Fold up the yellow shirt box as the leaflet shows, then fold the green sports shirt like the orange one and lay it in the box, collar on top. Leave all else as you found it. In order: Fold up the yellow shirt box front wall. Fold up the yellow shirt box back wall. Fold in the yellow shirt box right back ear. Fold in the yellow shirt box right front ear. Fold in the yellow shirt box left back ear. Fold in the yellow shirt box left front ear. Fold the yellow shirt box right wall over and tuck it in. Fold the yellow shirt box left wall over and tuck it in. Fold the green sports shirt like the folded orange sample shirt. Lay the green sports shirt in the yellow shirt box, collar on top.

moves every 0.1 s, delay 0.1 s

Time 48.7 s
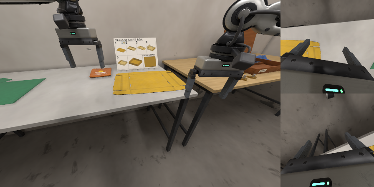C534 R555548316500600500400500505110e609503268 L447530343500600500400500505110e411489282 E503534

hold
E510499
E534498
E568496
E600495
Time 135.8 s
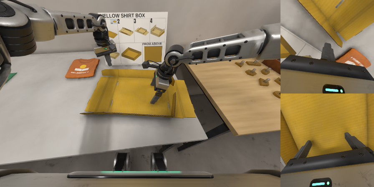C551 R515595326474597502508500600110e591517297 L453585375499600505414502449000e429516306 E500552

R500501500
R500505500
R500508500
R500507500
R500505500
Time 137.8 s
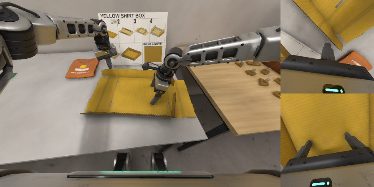C551 R515598327474597502508500600110e591518298 L453591374499600505414502448000e429518306 E500552

L496509486497502500500e486501496
L496500477495504500500
L498495473496505500500
L503494471498506500500
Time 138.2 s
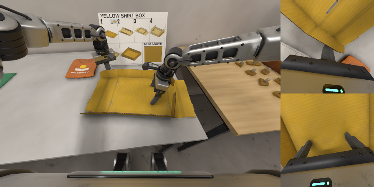C551 R515598327474597502508500600110e591518298 L451593366499600501412500452000e423518304 E500552

L508494473499507500500
L513494476499507500500
L518496480499507500500
L523498484500507500500
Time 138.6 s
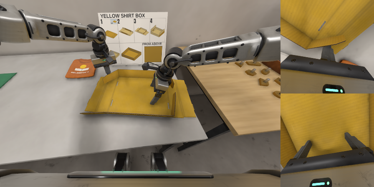C551 R515598327474597502508500600110e591518298 L455591355499600500408499461000e416512301 E500552

L527500489500507500500
L528501493499507500500
L526503498499507500500
L524504502500506500500
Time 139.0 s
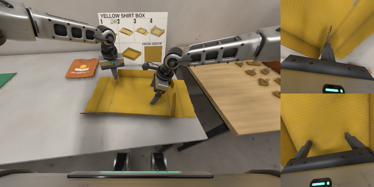C551 R515598327474597502508500600110e591518298 L467590350499600500404499471000e419510302 E500552

L521505505500505500500
L519505507500505500500
L516505509500505500500
L514505510500505499500
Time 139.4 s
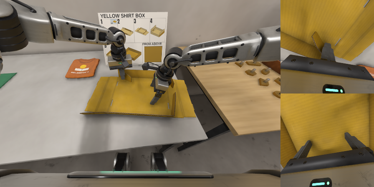C551 R515598327474597502508500600110e591518298 L476592352498600500402499479000e427513305 E500552

L510505509499505499500
L507503508500504500500
L504502505
L502501503500501500500
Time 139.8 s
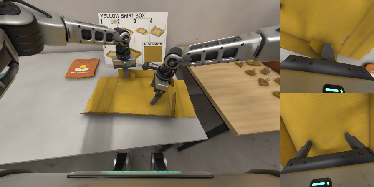C551 R515598327474597502508500600110e591518298 L480594356499600500401499485000e433516306 E500552

hold
hold
hold
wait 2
L499501502
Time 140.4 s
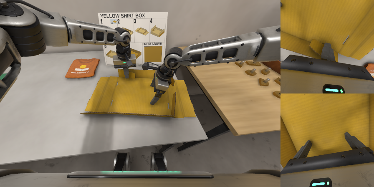C551 R515598327474597502508500600110e591518298 L480594356499600500401499486000e434517307 E500552

hold
hold
hold
L491498493e489490496
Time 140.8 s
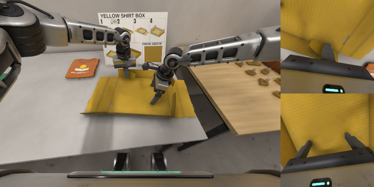C551 R515598327474597502508500600110e591518298 L480594357499600500401499486000e434517307 E500552

L482494485
L476493486
L474494491
L472492497
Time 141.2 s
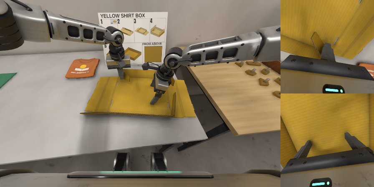C551 R515597327474597502508500600110e591518298 L472591351499600500401499486000e426512304 E500552

L472489501
L476482504
L481477503
L486485487497501500500
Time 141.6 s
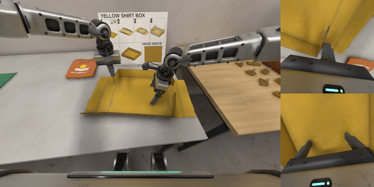C551 R515597327474597502508500600110e591518298 L461585352499600500401499486000e417509300 E500552

L491497468494502500500e482490488
L492502459493502500500
L493503458493502500500
L492503458493502500500
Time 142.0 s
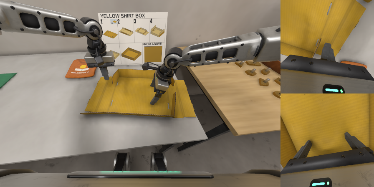C551 R515598327474597502508500600110e591518298 L456582338499600492401498488000e409505295 E500552

L492503459493502501500
L492503459493502501500
L493503459493502500500e485497487
L493502459492502500500
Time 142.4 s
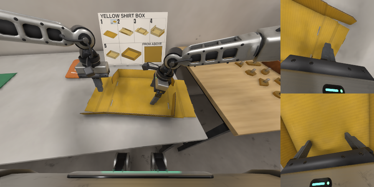C551 R515598327474597502508500600110e591518298 L453584319498599483400497492000e400505290 E500552

L493502458492502500500e483506487
L492502458493502500500e479512485
L492502459493502500500e482510486
L492502460493502500500e485506486
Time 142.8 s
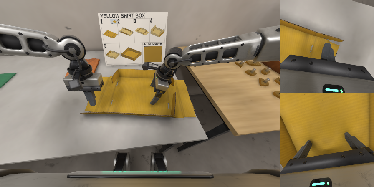C551 R515598327474597502508500600110e591518298 L450584301498596473400496495000e393506283 E500552

L493503462493502500500e489504488
L495502476495502500500
hold
hold
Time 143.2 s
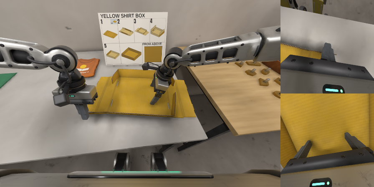C551 R515598327474597502508500600110e591518298 L447585288497594466400496498000e387508278 E500552

hold
L500511503e499509503
L499521504e498518505
L499522505
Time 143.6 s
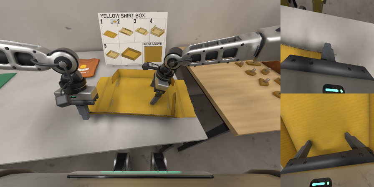C551 R515598327474597502508500600110e591518298 L447588288497594465400496499000e387510279 E500552

L499517507
L499508514501500500500
L498500521502500500500
L501497526504500500500
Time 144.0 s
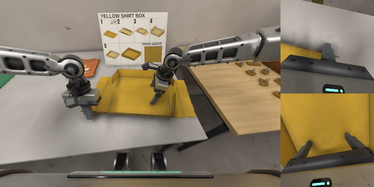C551 R515598327474597502508500600110e591518298 L446593293497594466400496499000e388515282 E500552

R500508500 L505496528505500500500
L512496527506500500500
R501507500 L518495526506500499500
L524496522507500499500e518493515
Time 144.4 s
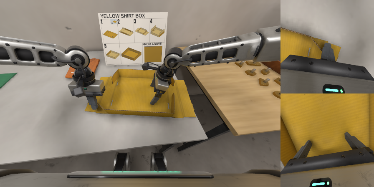C551 R515598327474597502508500600110e591518298 L450591304497596474400496499000e392514285 E500552

L527498516507500500500e519492515
L526499511507500500500e518494513
L524501506507500499500e514496510
L523502501506500499500e513497509
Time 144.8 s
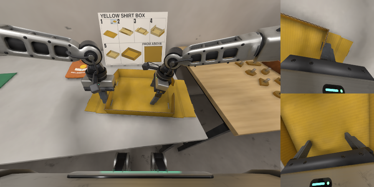C551 R515597327474596502508500600110e591518298 L461590310497599484400497498000e400511291 E500552

L523504498505500499500e516498510
L522505495
L520505491502500500500
L516505489
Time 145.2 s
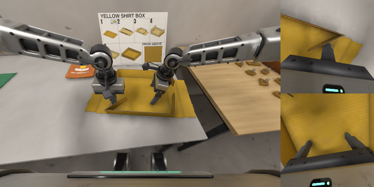C551 R515598327474596502508500600110e591518298 L471592308498599490400498498000e407510296 E500552

L513504489
L509504489500500499500
L506504490
L503502494
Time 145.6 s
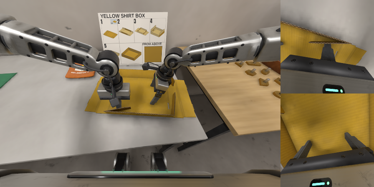C551 R515598327474596502508500600110e591518298 L476594303498600491400498498000e411510298 E500552

hold
hold
L500501501
L499500503
L492497511
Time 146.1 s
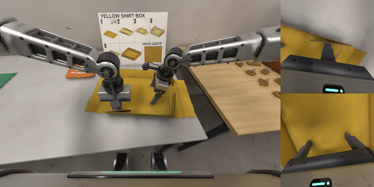C551 R515598327474596502508500600110e591518298 L476594302498600491400498498000e412510299 E500552

L483494519
L477494519
L474494515
L473492508501501500500
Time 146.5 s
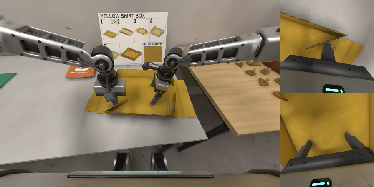C551 R515598327474596502508500600110e591518298 L470592308499600491400499498000e406510296 E500552

L474488503502502500500e479492482
L479482500502502500500
L484476501502502500522
L488481510502502500500
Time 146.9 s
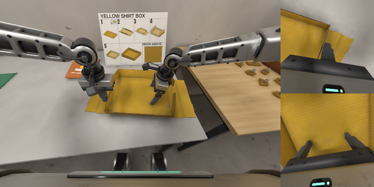C551 R515598327474596502508500600110e591518298 L459586310499600493400499500000e397508288 E500552

L490490520503503499534
L490495525502503498500
L490495526502502498529
L490496526502502498500
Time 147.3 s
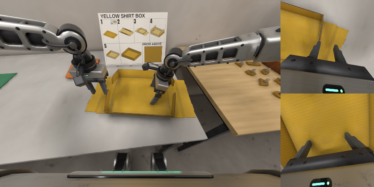C551 R515598327474596502508500600110e591518298 L454580317501600497400501504043e393507284 E500552

L490497526502502498539
L489499525
L489500523500500499500e503501503
L493501515e503498502
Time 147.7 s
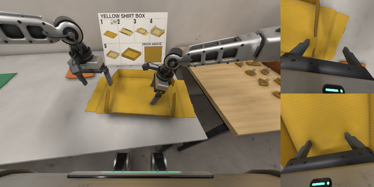C551 R515598327474596502508500600110e591518298 L450579328504600499400504507110e393509284 E500552

Le500500500
hold
hold
hold
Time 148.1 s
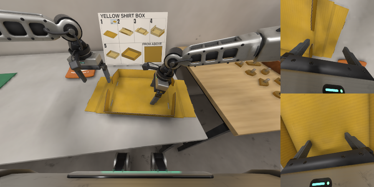C551 R515598327474596502508500600110e591518298 L448578332504600499400504507110e393509285 E500552

hold
hold
L501500500
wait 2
L500501501
hold
L499501501500496500487
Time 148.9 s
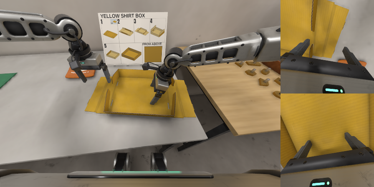C551 R515598327474596502508500600110e591518298 L448578332504600499400504507110e393509285 E500552

L497501501500490501500
L495502501500486501487
L495502501499484501500
L495502501499484501487
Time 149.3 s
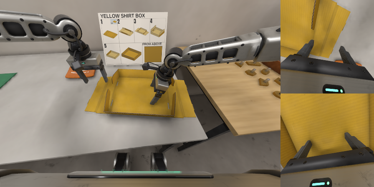C551 R515598327474596502508500600110e591518298 L447579332503600500400503494084e393509285 E500552

L495502501500484501500
L494502501500484501487e500495498
L494501501500485501500e500496498
L495501502500485501487e498500498
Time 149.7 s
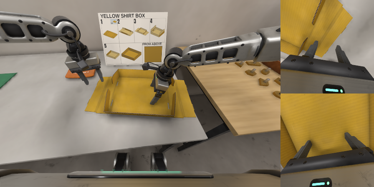C551 R515598327474596502508500600110e591518298 L445580332502600500405502469058e393508284 E500552

L495502501499484501500e499500499
L494503501499484501490e499499499
L493504501500485500500e497500497
L491506501500485500492
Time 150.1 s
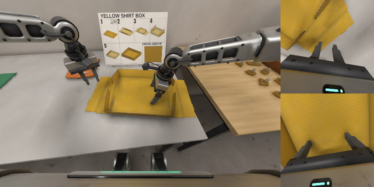C551 R515598327474596502508500600110e591518298 L442580332500600500415500448035e392508283 E500552

L491507501500484501500
L491507502500484501491
L491506501500484500500
L491506501500484500492
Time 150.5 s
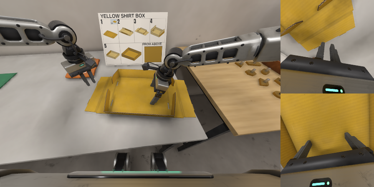C551 R515598327474596502508500600110e591518298 L438583332500600500430500429018e391509282 E500552

L491507501500485501500
L491507501500485501490
L491506501500484500500
L492509501500484500500
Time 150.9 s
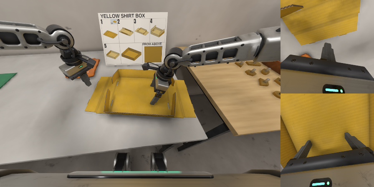C551 R515598327474596502508500600110e591518298 L434585332499600500449500414000e389510281 E500552

L496513501500485501500
L498515501500485502500e500510503
L499516501500484502500e501509504
L499518501501484501500
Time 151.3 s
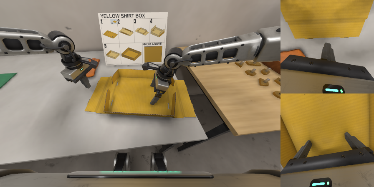C551 R515598327474596502508500600110e591518298 L432590333498600500471499404000e389512281 E500552

L500517501501485501500
L500516500500488501500
L501514500
L502511501
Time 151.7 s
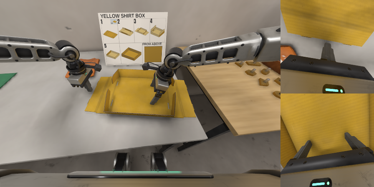C551 R515598327474596502508500600110e591518298 L432597333496600500493500400000e390515283 E500552

L501507501
L501507501
R500508500
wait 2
L503505501
L504503501
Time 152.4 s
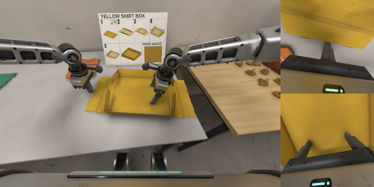C551 R515598327474596502508500600110e591518298 L432599333496600500494500400000e390516284 E500552

L506503501
L507503501
L506503501
R500507500 L505504501
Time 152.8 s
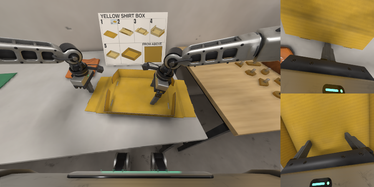C551 R515598327474597502508500600110e591518298 L433599333495600500494500400000e391516284 E500552

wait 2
L504503501
L504501501
L504499501
L504496501
L505493501
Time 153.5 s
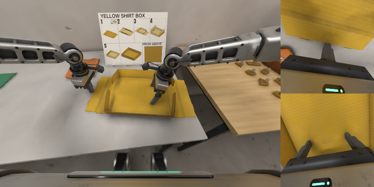C551 R515598327474597502508500600110e591518298 L433599333495600500494499400000e391516285 E500552

L506492500
L507491500
L509491500
L511490500
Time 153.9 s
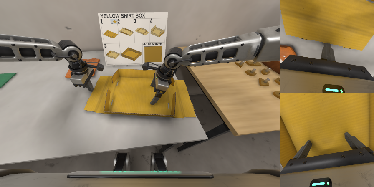C551 R516598327474597502508500600110e591518298 L434596333495600500494500400000e391515284 E500552

L508491500
L508491500
L509492500
L510493500
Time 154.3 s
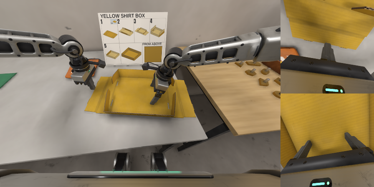C551 R515598327474597502508500600110e591518298 L438592332496600500493500400000e392513285 E500552

L509494500
L506496501
hold
hold
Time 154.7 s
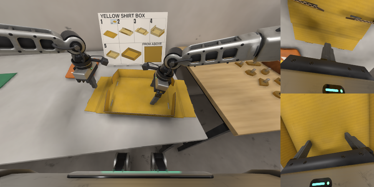C551 R515598327474597502508500600110e591518298 L441589332496600500493500400000e393512286 E500552

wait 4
L499501500
hold
L500501501
hold
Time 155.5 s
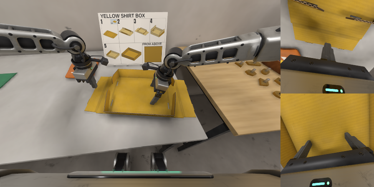C551 R515598327474597502508500600110e591518298 L441589332496600500493500400000e393512286 E500552

R500506500500500500492 L500500501500500500510
R500497500500498500500 L501495500500500499506
R501486500501495500486 L503489500500500498500
R500471500502492500500 L504484500500500498506
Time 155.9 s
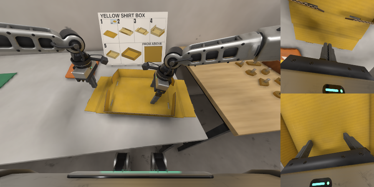C551 R515596326474597502506500600090e591518297 L442587332497600500493500400002e393511285 E500552

R500463500502491500486 L505480499500500498508e500491497
R501463500502490500500 L505479500500500497500e500489496
R504468500503489500487 L506480500499500497510
R513480499503487500500 L511485499499500497500
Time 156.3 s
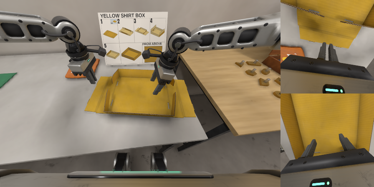C551 R516581326474597501492496600063e593512295 L444579332501600500493500400020e393508284 E500552

R521492499504486500487 L516492499500500497512
R525497499504485501500 L520497499500500497500
R526498499504485501486 L522498499500500497512
R526499498504485501500 L523499499500500497500
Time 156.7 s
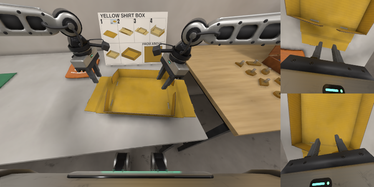C551 R525577326473596502470490595036e600512290 L451575332506600500493500400043e394506285 E500552

R525498498504484500487e518502484 L523500498500500497512
R525498499504484500500e517502484 L522500498499500497500
R525498499505485501489e517504483 L522499498499500497512
R525498499505485501500 L523499499500500497500
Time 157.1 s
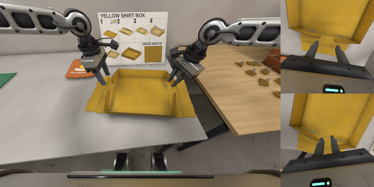C551 R536576325472596502449483584011e609514283 L461575331510600499493499400067e399506288 E500552

R525499499505484500500 L523499499500500497513
R523503499504484500500 L522501499500500497500
R521506499505485501497 L521504499500500496514
R520506499505485501500 L519508499500500495500
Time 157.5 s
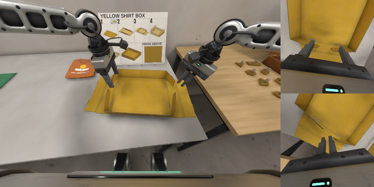C551 R547577325470595502431477569006e615516276 L471575330514599499493500400093e403506292 E500552

R520506498505485501500 L518511499500500495514
R520507498505485501500 L518513499500500495500
R520507499505485501494 L517514499500500496500
R520506499505485501500 L513517499500500497500e507507506
